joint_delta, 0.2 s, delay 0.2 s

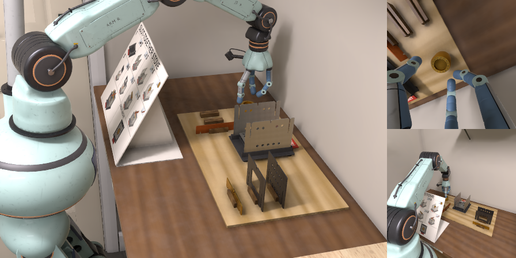R joints -13 56 59 -2 59 -12, 632 142 899, 0 -1 -100, 91 42 0, 47, tips 0 -71 147, 11 6 147, -10 6 147. Torso joints 302. Base. Camera -74 -1288 1697, 28 81 -51, 95 -32 1

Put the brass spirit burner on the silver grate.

R500500503500498500500t500499500i500500500m500501500
